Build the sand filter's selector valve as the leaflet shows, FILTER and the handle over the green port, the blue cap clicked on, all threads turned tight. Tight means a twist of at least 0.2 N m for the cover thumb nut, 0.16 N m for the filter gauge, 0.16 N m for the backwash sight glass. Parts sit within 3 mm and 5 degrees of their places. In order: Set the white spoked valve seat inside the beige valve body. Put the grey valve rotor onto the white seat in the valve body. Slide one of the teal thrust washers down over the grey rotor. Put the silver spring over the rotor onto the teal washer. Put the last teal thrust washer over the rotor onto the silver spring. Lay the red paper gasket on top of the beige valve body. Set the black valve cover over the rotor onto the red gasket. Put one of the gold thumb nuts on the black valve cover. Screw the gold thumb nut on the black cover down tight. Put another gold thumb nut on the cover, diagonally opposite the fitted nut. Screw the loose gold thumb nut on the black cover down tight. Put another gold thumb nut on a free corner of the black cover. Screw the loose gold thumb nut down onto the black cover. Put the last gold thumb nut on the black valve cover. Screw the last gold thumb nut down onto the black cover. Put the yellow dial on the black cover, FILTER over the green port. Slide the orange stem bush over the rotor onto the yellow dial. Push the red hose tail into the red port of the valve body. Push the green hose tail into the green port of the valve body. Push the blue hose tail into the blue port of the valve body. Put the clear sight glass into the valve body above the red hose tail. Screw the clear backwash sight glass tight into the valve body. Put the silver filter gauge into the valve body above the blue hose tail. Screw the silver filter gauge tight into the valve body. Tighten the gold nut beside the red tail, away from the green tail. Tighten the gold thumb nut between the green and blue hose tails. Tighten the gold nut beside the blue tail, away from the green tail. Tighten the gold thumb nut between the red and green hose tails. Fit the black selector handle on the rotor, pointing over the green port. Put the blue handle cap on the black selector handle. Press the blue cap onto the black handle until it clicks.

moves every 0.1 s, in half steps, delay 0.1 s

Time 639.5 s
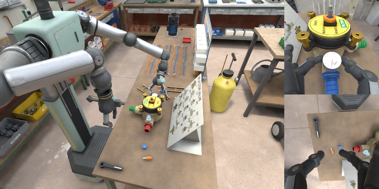C541 R458640373500600500522500598032t500474645i523598633m500524647r477603629e400555331 L513682464469547417406501535038t500529645i523412640m500473646r477415641e470613542

Lt500500499m500498500r500498499
L498498501t500501500m500498500
L496498501500498500500m500498500
L492500498499486502500t500503500m500498500
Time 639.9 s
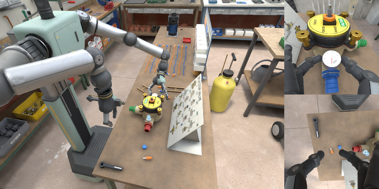C541 R458639373500600500522500598032t500474645i523598633m500524647r477603629e400555331 L513682464469548418407501536042t500530644i523411639m500471646r477412640e471612541

L490500499499472502500e443552582
L493498504498462499500t500503500i500498499r500498499e426558592
L495494505498460499500i500493495m500499500r500492495
L495496503498460501500t500502501i500491493m500499501r500490493
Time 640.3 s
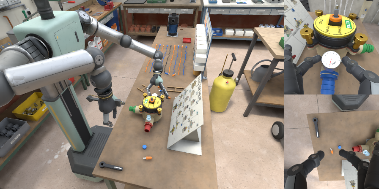C541 R458639373500600500522500598032t500474645i523598633m500524647r477603629e400555331 L512683464487548413401500516046t500533644i523409639m500469646r477411639e460621556

L492500498499450502500i500495496r500489492
L490500497499436502500i500496497m500499501r500492494
L488496499498428501500i500496497r500495496
L490494499498434499500r500497498
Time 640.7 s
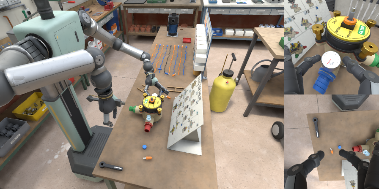C541 R458640373500600500522500598032t500474645i523598633m500524647r477603629e400555331 L512683464521548415403499475049t500534645i523405635m500468647r477399631e440632569

L492496498498446499500i500496496
L497500497498468501500i500496496
hold
L501500498i500493494
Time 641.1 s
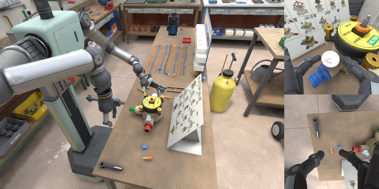C541 R458639373500600500522500598032t500474645i523598633m500524647r477603629e400555331 L512682465547548426416498445048t500534645i523403634m500468647r477398630e424640571

hold
Li500496496
Li500498498
hold
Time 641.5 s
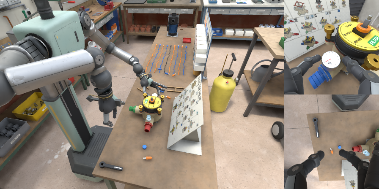C541 R458640373500600500522500598032t500474645i523598633m500524647r477603629e400555331 L512682465547548426416498446048t500534645i523398630m500468647r477398629e423641571

hold
hold
hold
hold
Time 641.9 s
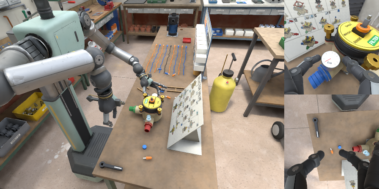C541 R458639373500600500522500598032t500474645i523598633m500524647r477603629e400555331 L512683465547548426416498446048t500534645i523397629m500468647r477398629e423641571

hold
hold
hold
hold
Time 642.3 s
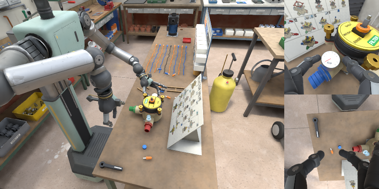C541 R458639373500600500522500598032t500474645i523598633m500524647r477603629e400555331 L512683465547548425416498446048t500534645i523397629m500468647r477398629e424641571

hold
L499500504502500499500t500498500m500502500
L498500506505502497500t500495500m500506500
L499500504505500497500
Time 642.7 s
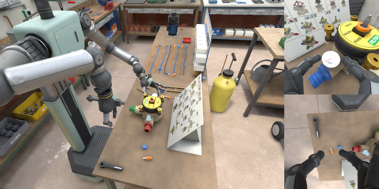C541 R458639373500600500522500598032t500474645i523598633m500524647r477603629e400555331 L512683465547548426416499446047t500533645i523397629m500468647r477398629e424640571

Lt500495500m500506500
Lt500495500m500505500
L498500501500504500500t500496499i500501501m500506498
L500500500501528498500t500489497i500505504m500519494r500504503
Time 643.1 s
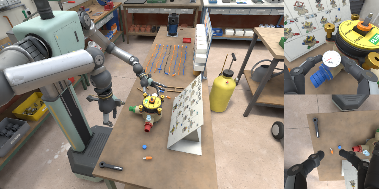C541 R458639373500600500522500598032t500474645i523598633m500524647r477603629e400555331 L512683465547549427416500446038t500529645i523397629m500473647r477398629e424640571

L504500501502552499500t500482494i500506505m500530488r500506505
L506500502502560501500t500480493i500506505m500533487r500506505
L503498503501554502500t500479493i500506505m500533487r500506505
L499496504500532500500i500506505m500531488r500506505
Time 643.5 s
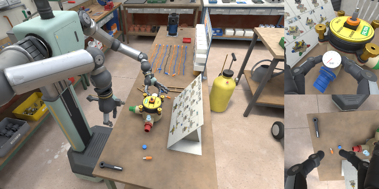C541 R458640373500600500522500598032t500474645i523598633m500524647r477603629e400555331 L512683465520549415402501478035t500528645i523403634m500475645r477403634e436634570

Lt500478492i500507505r500507505
Li500507504r500507505
L495498503500502500500i500506504
Li500507504r500504503
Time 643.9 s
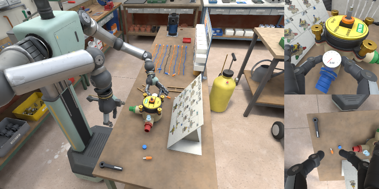C541 R458640373500600500522500598032t500474645i523598633m500524647r477603629e400555331 L512683465512549414401501487035t500528645i523411639m500475646r477410640e442632568

Li500507504
L498498501500504500500i500505503r500501500
L498498501502518501500i500504502r500499499
L500498500502532499500
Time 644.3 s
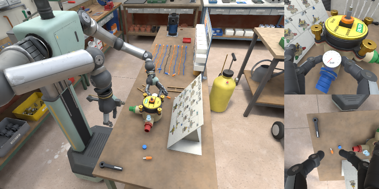C541 R458639373500600500522500598032t500474645i523598633m500524647r477603629e400555331 L512683465510549413401501489035t500528645i523417643m500475646r477414642e443631567

L500498500500536500500
L500498500500532500500i500502501
L498496499502520499500
L496496499502510499500
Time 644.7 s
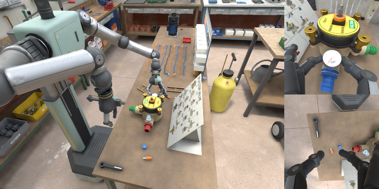C541 R458640373500600500522500598032t500474645i523598633m500524647r477603629e400555331 L513683465490549413401501511035t500528645i523420644m500476645r477416643e454625560

hold
hold
L496496499498502499500t500483494m500523493r500496498
Lt500494499m500508499r500499499
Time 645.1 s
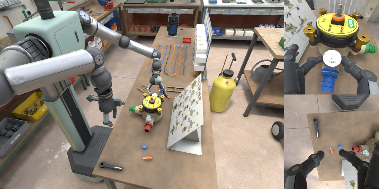C541 R458639373500600500522500598032t500474645i523598633m500524647r477603629e400555331 L513683465489550414401501513035t500528645i523421645m500476645r477416643e456624559

L496496499500502500500t500501500m500500501r500501500
Lr500501501
L497498497500500500500t500501500m500500499
Lt500501500m500501499
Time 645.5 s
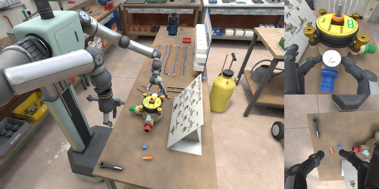C541 R458639373500600500522500598032t500474645i523598633m500524647r477603629e400555331 L513683465489549414401501513039t500530645i523421645m500473646r477415643e456624559

Lt500503500i500496498m500498500r500498499
Lt500504500m500497500r500497498
Lm500497500
L498498501
R501500504t500499500m500501500 L499494504i500490494r500494496
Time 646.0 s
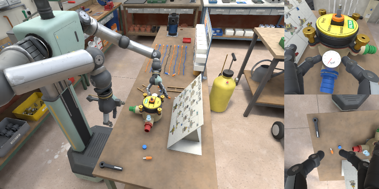C541 R458639373500600500522500598032t500474645i523598633m500524647r477603629e400555331 L512683465489549414401501513044t500532645i523417643m500470646r477414642e456624559

R520506520500504500500e531486516 L500472516i500487492m500499501r500488491
R544514538500508500500e559468534 L500448533501500496500i500487492r500489492e499478537
R563522553500512500500e578456551 L495438550508506486500i500490493m500499501
R573526560500514500500e589464564 L487438557515516475500r500488491
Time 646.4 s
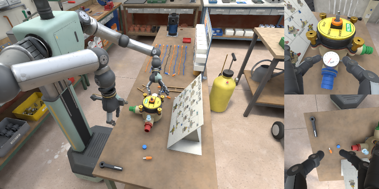C541 R463641377500600500525500597033t500474645i523598633m500525647r477603629e406552334 L513677468490550414401502513047t500533645i523405636m500469646r477409638e455622563

R577526561500514500500e590488567 L481444557520526464500i500496497
R577528561500514500500 L476452554526532455500i500496496
R575528561501514498500 L474456551530536454500r500496496
R576526559501514498500 L474458551530540456500i500497497r500497497
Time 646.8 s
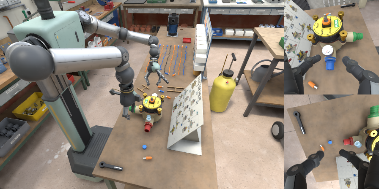C541 R479648391499600500535501594034t500474645i523598633m500525647r477603629e425548349 L509666480491565424408524531048t500533645i523400632m500468647r477400631e454612575

R578526559501514498500 L474458553531544460500i500498498e514428526
R579528564500514500500 L473458557532546463500r500497498e518412525
R575528561500516500500 L473458557531548467500e515412521
R575528561501516498500 L471458557533550469500r500497497e513416514
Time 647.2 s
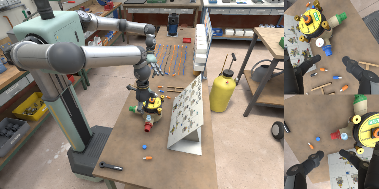C541 R496654404499600500545501589034t500474645i523598633m500525647r477603629e440553365 L504657492494583444433538564048t500533645i523402633m500468647r477400631e455597583

R570528555501514498500 L472458553532550471500i500497498e515420504
R564530550501512498500 L472458553533552476500r500499499e515426498
R550532538501508498500 L472458553534554480500i500496496e517428492
R535534526 L474458553536554482500i500496497e515424489
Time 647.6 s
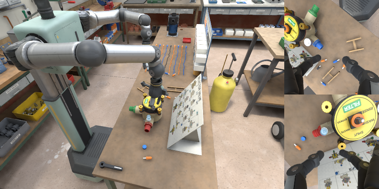C541 R512661417498600500554501584034t500474645i523598633m500525647r477603629e451561385 L498649505496595468471530591048t500534645i523401632m500468647r477397629e457580586

R516536510499502498500 L475462547532550488500e512418487
R504532501 L477466540527544491500e506416483
R497518497 L479474532524536494500e505428483
R497504497 L485478525519528497500e505444483
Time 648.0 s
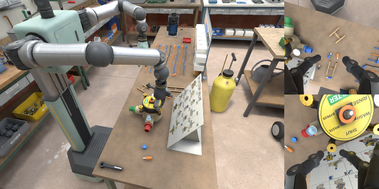C541 R517669421499600500556501583034t500474645i523598633m500525647r477603629e454567393 L494642516499600491509509599048t500534645i523398629m500468647r477397629e458562584

L492486514511516499500e504466486
Le504490493
hold
hold
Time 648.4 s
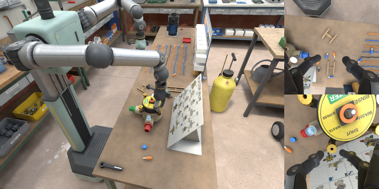C541 R517669420499600500556501583034t500474645i523598633m500525647r477603629e454568393 L492639520500600500523500597048t500534645i523398629m500468647r477397629e458555583

hold
hold
R495498497
R495498497 L497498497
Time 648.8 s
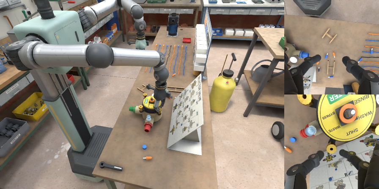C541 R517669421499600500556501583034t500474645i523598633m500525647r477603629e454568393 L492639520500600500522500597048t500534645i523398629m500468647r477397629e458555583

hold
hold
hold
R493514502502500501500t500501500m500498500
R490526506t500506498i500503497m500490497r500498502
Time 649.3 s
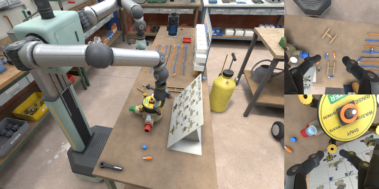C541 R517669420499600500556501583034t500474645i523598633m500525647r477603629e454568393 L492639520500600500522500597048t500534645i523398629m500468647r477397629e458555582

R491520504t500501500i500505496m500498500r500499500
Rt500504500m500497500
Rt500503501m500502501r500500499
hold
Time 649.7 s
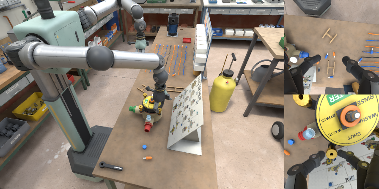C541 R516673421499600500556500583027t500476644i523599632m500521646r477600631e454570393 L492639519500600500522500597048t500534645i523398629m500468647r477397629e458555582

Rt500504500
Rt500506498i500501499m500490497r500504497
Rt500517493i500498502m500473488r500501499
Rt500526487i500495504m500460477r500498502
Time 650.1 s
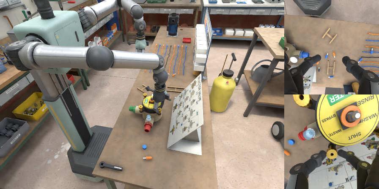C541 R516673421499600500556500583023t500480645i523602630m500521646r477598633e454570393 L492639519500600500522500597048t500534645i523398629m500468647r477397629e458555582

Rt500528485i500492506m500459475r500494505
R497498497500504500500t500528485i500493506r500494505
R497498497500520500500i500494505m500460476r500494505
R496496499500540500500i500493504r500494504
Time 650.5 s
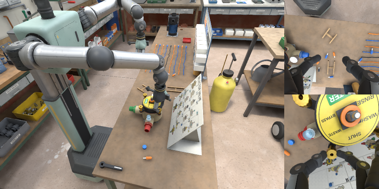C541 R516674421499600500557500582018t500482644i523594636m500518645r477595635e454570393 L492639520500600500522500597048t500534645i523398629m500468647r477397629e458555582

R498496499500548500500t500527486
R499496498500546500500i500497502r500497502
R497496497500528500500r500495503
R497496497500510500500
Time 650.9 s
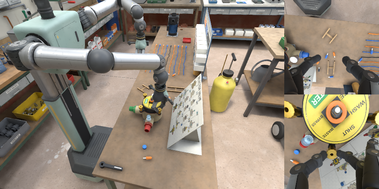C541 R516674421498600501580501560018t500482644i523585643m500517645r477589639e454573392 L492639519500600500522500597048t500534645i523398629m500468647r477397629e458555582

hold
hold
Rr500497501
hold
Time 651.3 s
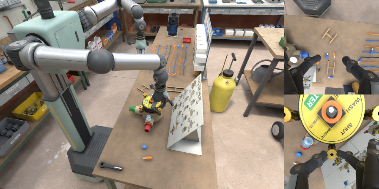C541 R516674421498600501582501557018t500482643i523586642m500518645r477585642e454573392 L492639520500600500522500597048t500534645i523398629m500468647r477397629e458555582

R497496497500502500500
R497496497500518500500r500496502
R499496498498538499500
R499496498498548499500r500495502
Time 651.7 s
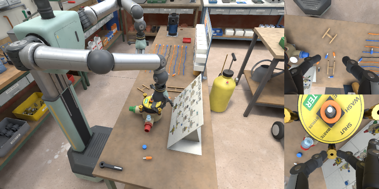C541 R516674421498600501585501553018t500482643i523587642m500518645r477582643e454574392 L492639520500600500522500597048t500534645i523398629m500468647r477397629e458555582

R497496497500548500500
R497496497501530498500
R497496497500512500500
hold
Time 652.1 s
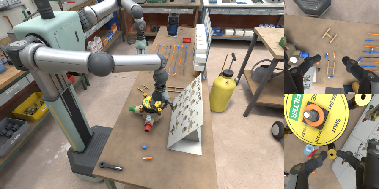C541 R516674421499600500597501525018t500482644i523587642m500517645r477577645e453576391 L492639520500600500522500597048t500534645i523398629m500468647r477397629e458555582

hold
R497496497500520500500
R497496497500538500500e502496509
R497496497500546500500
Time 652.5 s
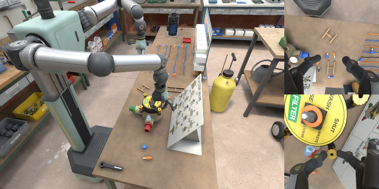C541 R516674421499600500598501518018t500482644i523587642m500517645r477577645e453576392 L492639520500600500522500597048t500534645i523398629m500468647r477397629e458555582

R497496497500544500500
R497496497500528500500
hold
hold
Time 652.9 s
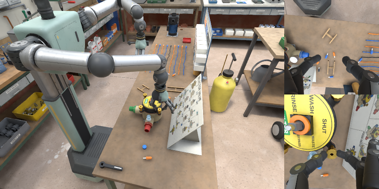C541 R516674421499600500599501490018t500482644i523587642m500517645r477577645e453577391 L492639520500600500522500597048t500534645i523398629m500468647r477397629e458555582

Rt500521491i500502499m500468484
R497494497500498500500t500507497i500501500m500488496
Rt500499500m500500501
R497494497500498500500m500501500
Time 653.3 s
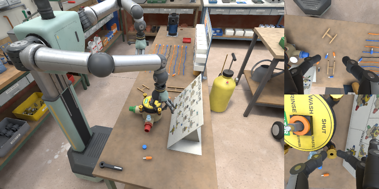C541 R516673421499600500599501490020t500481644i523587641m500518646r477577645e453577391 L492639520500600500522500597048t500534645i523398629m500468647r477397629e458555582

R497494497500496500500
Rt500500499m500500499
R496496499t500498500m500502500r500502499
Rt500497500i500502499m500503500
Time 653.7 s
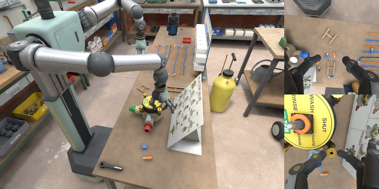C541 R516673421499600500600501491023t500479644i523586642m500520646r477577645e453576391 L492639519500600500522500597048t500534645i523398629m500468647r477397629e458555582

hold
Ri500506496r500507496
Rt500498500i500510493m500502500r500513493
Rt500498501i500510493r500514492
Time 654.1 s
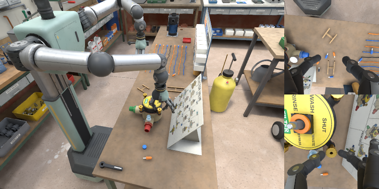C541 R516673421499600500600501492028t500476644i523589640m500522646r477581643e453576392 L492639519500600500522500597048t500534645i523398629m500468647r477397629e458555582

Rt500498501i500509493m500502501r500516490
R496500501i500507494r500513491
Ri500506495
Rr500505496
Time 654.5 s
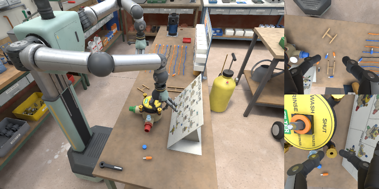C541 R516673421499600500600501492032t500474645i523598633m500525647r477600632e454576392 L492639519500600500522500597048t500534645i523398629m500468647r477397629e458555582

Ri500504496
Ri500502498
R497496497500478500500i500502498
R497492497500442500500i500503497
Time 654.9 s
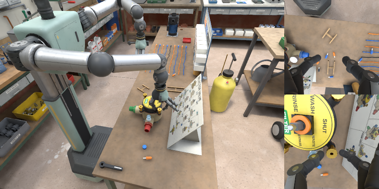C541 R516673421499600500600501493033t500474645i523600631m500525647r477602630e454576392 L492639520500600500522500597048t500534645i523398629m500468647r477397629e458555582

R496492499501416498500e502474507
R494496498500408500500
R497498497500406500500
R496500499502406501500
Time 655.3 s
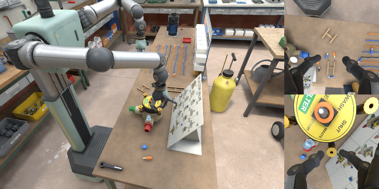C541 R516672421499600500585501552033t500474645i523600631m500525647r477602630e454571392 L492639520500600500522500597048t500534645i523398629m500468647r477397629e458554582

R496500499502426501500t500502500i500502498m500496499
R497506497500462500500t500506498i500501499m500490497r500499501
R496508499t500503500i500502498m500497500r500500499
R496504499t500504500i500503497m500496500
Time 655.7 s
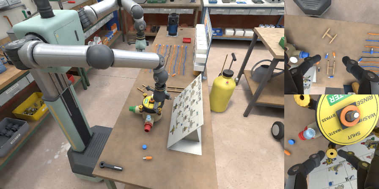C541 R516673421498600500556501583026t500477644i523599632m500520646r477602630e454569393 L492639520500600500522500597048t500534645i523398629m500468647r477397629e458554582

Rt500500501m500500501
Rt500511496i500502499m500482493r500501499
Rt500522491i500499501m500467483r500499501
Rt500529485i500495504m500458474r500496503
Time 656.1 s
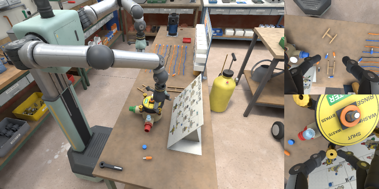C541 R516673421498600500556501583022t500479644i523600632m500519646r477598633e454570394 L492639520500600500522500597048t500534645i523398629m500468647r477397629e458554582

R497498497500510500500t500527486i500494505m500460475r500494504
R497496497501530498500t500528486i500493505m500459475r500494505
R499496498501546498500t500523490i500494505m500465481r500493504
R497496497500550500500t500517494i500493504m500473488r500493504
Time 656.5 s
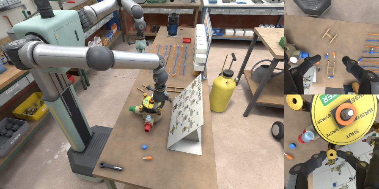C541 R516674421499600501568500574019t500481643i523593637m500517645r477592638e454570393 L492639520500600500522500597048t500534645i523398629m500468647r477397629e458554582

R496496499500538500500t500516494i500493504m500474488r500493504
R496496499500518500500t500519492m500470485r500493504
Rt500522490i500493504m500466482r500493504
Rt500525488i500494503m500463478r500494503
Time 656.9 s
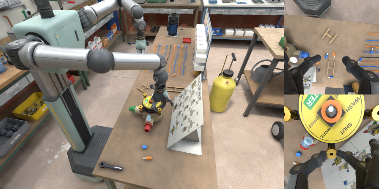C541 R516673421499600501582500557019t500481644i523586641m500517645r477584642e454572392 L492639520500600500522500597048t500534645i523398629m500468647r477397629e458554582

Rt500528486m500460475
Ri500497501
Ri500497501r500498501
Rt500527486i500497501
hold
R497494497
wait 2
R496496499500522500500
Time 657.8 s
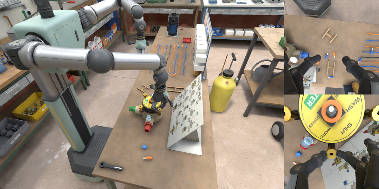C541 R516673421499600501582500557018t500481644i523578645m500517645r477578645e454572392 L492639520500600500522500597048t500534645i523398629m500468647r477397629e458554582

R496496499500542500500
R496494499500550500500
R496496499500546500500
R496496499500530500500
